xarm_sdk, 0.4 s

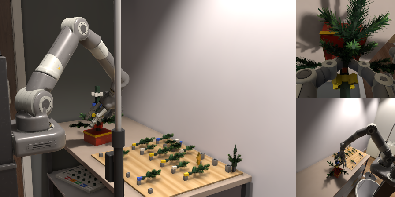R 503 369 910, -19 44 -88, -96 -27 7, 6, tips 0 -16 175, 30 94 176, 0 13 178, -30 94 177. Base. Camera -204 -1408 1436, 48 85 -21, 87 -49 1
arm.set_servo_cartesian([502.5, 369.0, 909.8, 175.3, 28.1, -76.6])
arm.set_gripper_position(33)
arm.move_thumb(0.0, -16.1, 175.2)
arm.move_index(30.3, 93.6, 176.5)
arm.move_middle(0.0, 13.1, 177.6)
arm.move_ring(-30.3, 93.9, 176.8)
base.move(0.0, 0.0, 0.0)

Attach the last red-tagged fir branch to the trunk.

arm.set_servo_cartesian([502.4, 369.0, 905.6, 174.9, 27.5, -76.2])
arm.set_gripper_position(0)
arm.move_thumb(0.0, -7.9, 172.1)
arm.move_index(30.3, 94.1, 176.7)
arm.move_middle(0.0, 0.0, 172.5)
arm.move_ring(-30.3, 94.1, 176.1)
base.move(-0.1, 0.0, 0.0)
